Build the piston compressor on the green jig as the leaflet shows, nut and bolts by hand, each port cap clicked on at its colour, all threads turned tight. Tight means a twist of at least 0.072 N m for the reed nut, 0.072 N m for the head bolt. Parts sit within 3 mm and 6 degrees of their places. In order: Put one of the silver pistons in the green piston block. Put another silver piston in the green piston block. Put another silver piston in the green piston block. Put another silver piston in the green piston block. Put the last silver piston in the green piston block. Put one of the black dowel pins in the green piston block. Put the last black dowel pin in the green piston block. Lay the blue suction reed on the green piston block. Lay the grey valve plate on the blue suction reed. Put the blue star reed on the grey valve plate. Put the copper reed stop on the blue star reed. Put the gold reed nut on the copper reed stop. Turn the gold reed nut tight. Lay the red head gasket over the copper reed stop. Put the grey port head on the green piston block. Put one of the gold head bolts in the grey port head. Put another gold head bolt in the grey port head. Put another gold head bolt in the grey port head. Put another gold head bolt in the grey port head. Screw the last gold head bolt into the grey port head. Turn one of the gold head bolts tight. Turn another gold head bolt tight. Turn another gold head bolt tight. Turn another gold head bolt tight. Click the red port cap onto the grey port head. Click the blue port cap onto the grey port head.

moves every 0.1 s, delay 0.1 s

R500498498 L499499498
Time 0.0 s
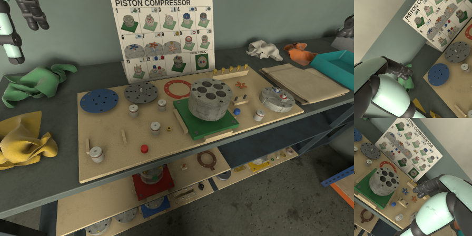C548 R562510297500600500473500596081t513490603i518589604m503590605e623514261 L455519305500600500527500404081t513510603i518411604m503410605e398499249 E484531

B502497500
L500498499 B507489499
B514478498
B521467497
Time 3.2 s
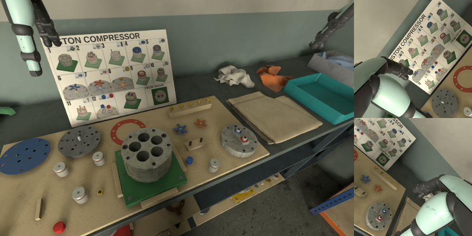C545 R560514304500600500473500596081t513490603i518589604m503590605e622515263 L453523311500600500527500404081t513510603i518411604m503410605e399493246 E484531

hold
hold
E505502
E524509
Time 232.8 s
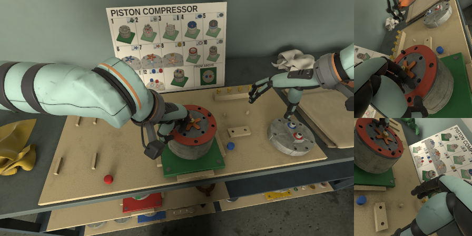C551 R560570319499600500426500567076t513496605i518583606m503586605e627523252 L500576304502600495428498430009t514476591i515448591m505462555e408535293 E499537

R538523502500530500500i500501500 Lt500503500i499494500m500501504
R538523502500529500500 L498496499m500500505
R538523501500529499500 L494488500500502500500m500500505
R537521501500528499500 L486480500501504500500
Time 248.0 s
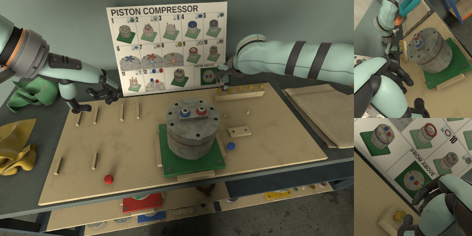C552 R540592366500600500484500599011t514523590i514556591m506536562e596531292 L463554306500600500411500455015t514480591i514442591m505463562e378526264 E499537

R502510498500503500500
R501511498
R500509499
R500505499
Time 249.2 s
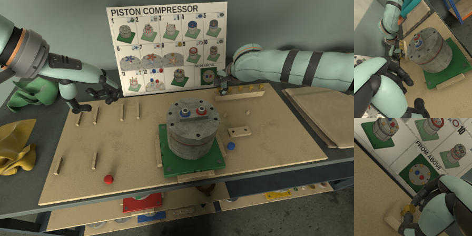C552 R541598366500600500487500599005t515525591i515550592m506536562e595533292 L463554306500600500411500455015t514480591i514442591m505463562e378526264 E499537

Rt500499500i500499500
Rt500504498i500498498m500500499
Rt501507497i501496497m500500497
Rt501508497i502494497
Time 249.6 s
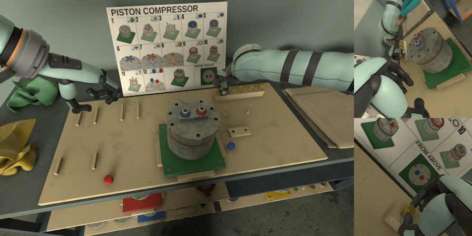C552 R541598366500600500487500599005t515525590i515549592m506536562e595533292 L463554306500600500411500455015t514480591i514442591m505463562e378526264 E499537

Ri501493496m500500497
Ri501492496m500500497
hold
Rm500500497
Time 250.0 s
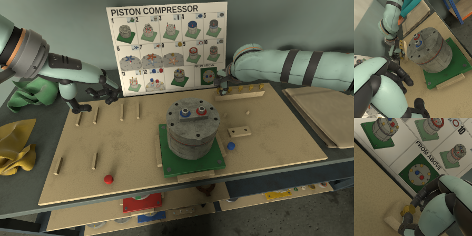C552 R541598366500600500487500599005t515525591i515549592m506536558e595533292 L463554306500600500411500455015t514480591i514442591m505463562e378526264 E499537

hold
hold
R500496499m500500498
R500493499
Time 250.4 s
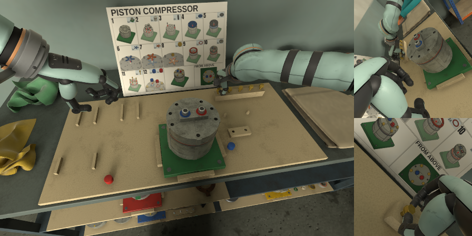C552 R541598366500600500487500599005t515525591i515549592m506536555e595533292 L463554306500600500411500455015t514480591i514442591m505463562e378526264 E499537

R500489499
R500486499m500501499
R500482498
R500478498
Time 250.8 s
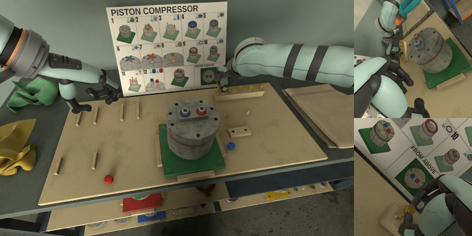C552 R540592366500600500487500599006t515525591i515549592m506537554e596531291 L463554306500600500411500455015t514480591i514442591m505463562e378526264 E499537

R498474496500497500500
R496470492500493500500
R493461487500487500500e505483493
R492455483500483500500e507482491
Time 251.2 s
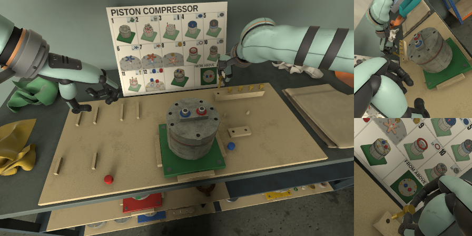C552 R539581364500600500479500598006t515525591i515549592m506537553e597527290 L463554306500600500411500455015t514480591i514442591m505463562e378526264 E499537

R490452481500481500500e507485491
R489452480499480500500e504487493
R485457474499479501500e503487494
R481466467500479501500
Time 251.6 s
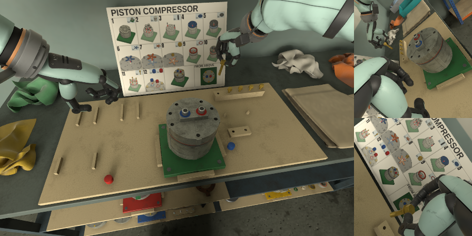C551 R534561356500600500452500588005t515525591i515548592m506537553e600519286 L463554306500600500411500455015t514480591i514442591m505463562e378526264 E499537

R478481461500479500500
R475494457499480500500
R475502456499481500500
R476506458499481500500
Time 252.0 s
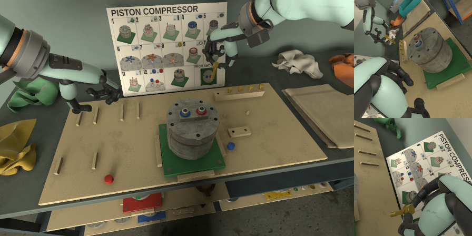C551 R524555339500600501427500569005t515525591i515548592m506537553e603516283 L463554306500600500411500455015t514480591i514442591m505463562e378526264 E499537

R480507465499484500500
R486507474499489501500
R493504486499494501500
R498500495
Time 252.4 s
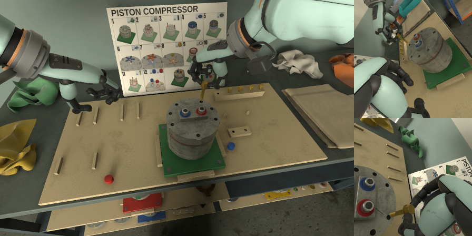C551 R516558326500600501415500552005t515525591i515548592m506537553e603517283 L463554306500600500411500455015t514480591i514442591m505463562e378526264 E499537

hold
R500499499
hold
hold
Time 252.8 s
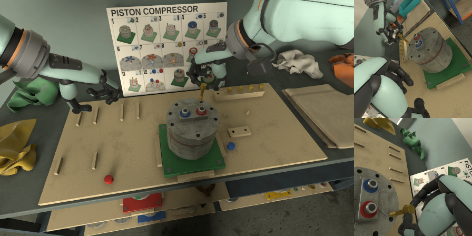C551 R516558325500600500414500552005t515525591i515548592m506537553e603518283 L463554306500600500411500455015t514480591i514442591m505463562e378526264 E499537

R501499499
hold
hold
R501500500505500497500
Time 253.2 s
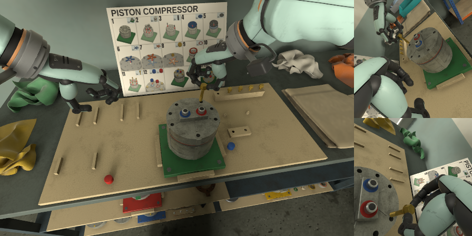C551 R516558325500600500414500552005t515525591i515548592m506537553e603518283 L463554306500600500411500455015t514480591i514442591m505463562e378526264 E499537

R501502501509500494500
R501502500507500496500
R501501499
R501503499
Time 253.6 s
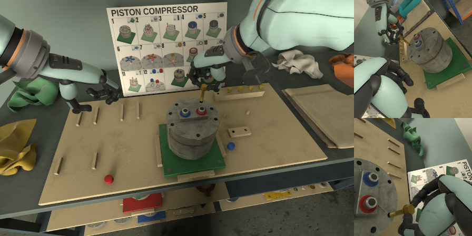C551 R517559326505599509414500552005t515525591i515548592m506537553e603517283 L463554306500600500411500455015t514480591i514442591m505463562e378526264 E499537

R500504498
R500505498
R501504499
R501502499
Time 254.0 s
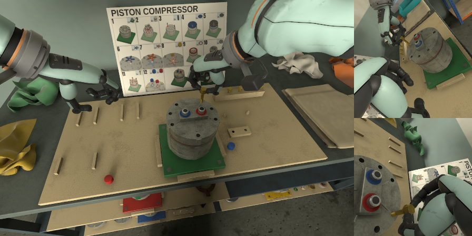C551 R517562326505599509414500552005t515525591i515548592m506537553e603518283 L463554306500600500411500455015t514480591i514442591m505463562e378526264 E499537

hold
hold
hold
R500504499
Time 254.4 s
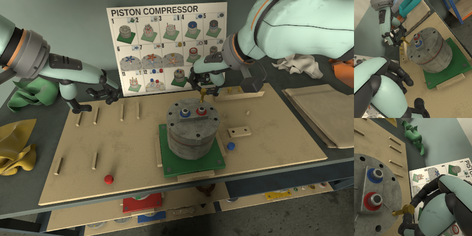C551 R517563326505599509414500552005t515525591i515548592m506537553e603519283 L463554306500600500411500455015t514480591i514442591m505463562e378526264 E499537

R500510499
R500512499
R500511499e499503502
R501508499
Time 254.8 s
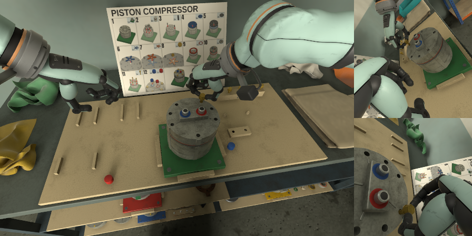C552 R516568326505599509414500551005t515525591i515548592m506537553e603520284 L463554306500600500411500455015t514480591i514442591m505463562e378526264 E499537

R501505498t500506497i501495497m500500499
Rt500502499i500498499m500500499
Rt500499500i500501500m500500501
Rt500498500m500500501
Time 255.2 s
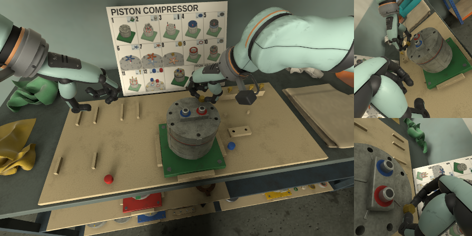C552 R517569326505599509414500552005t515526590i515549592m506537553e603520284 L463553305500600500411500455015t514480591i514442591m505463562e378526264 E499537

Rt500497501i500502500
Rt500496500i500503500
Rt500495500i499507500m500500501
R500499499t500498500i499507500m500499504
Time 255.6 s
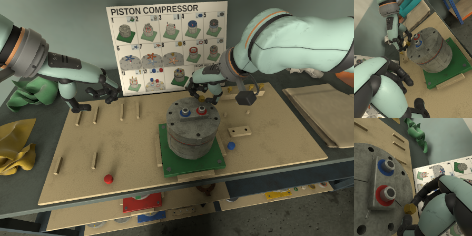C552 R517569326505599509414500552012t515521591i515553592m506537554e603521284 L463553305500600500411500455015t514480591i514442591m505463562e378526264 E499537

Rt500501500i499504500m500499506
Rm500499506
Rm500500505
hold
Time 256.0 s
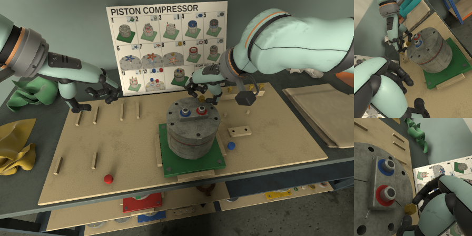C552 R517569326505599509414500552012t515522591i514557592m506536560e603521284 L463553305500600500411500455015t514480591i514442591m505463562e378526264 E499537

R501497500500501500500
R504492503500503500500
R508490508500505501500
R516501518499511501500
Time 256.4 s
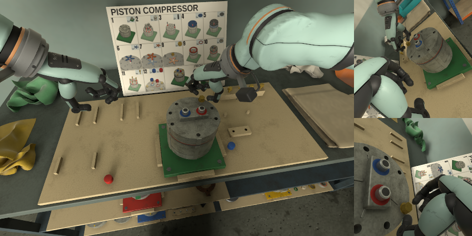C552 R518567327505599509416500554012t515522591i514557592m506536562e603520284 L463553305500600500411500455015t514480591i514442591m505463562e378526264 E499537

R523513528499517501500
R527519532499519502500
R528520533499520502500
R528521533499520502500
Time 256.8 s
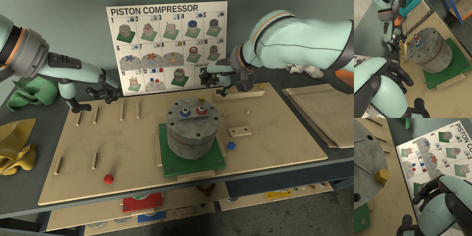C552 R529575341504600504435499576012t515522591i514557592m506536562e606524283 L463553305500600500411500455015t514480591i514442591m505463562e378526264 E499537

R527521533500520502500
R527520533500520502500
R528520532499520501500
R527519532499520501500
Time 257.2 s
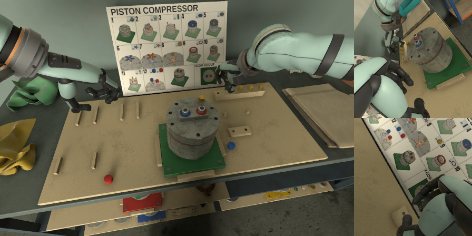C552 R542584356502600501461500592012t515522591i514557592m506536562e605529285 L463553305500600500411500455015t514480591i514442591m505463562e378526264 E499537

R525518530500519502500
R521515524500515501500
R514510516500511500500
R507504508501506500500
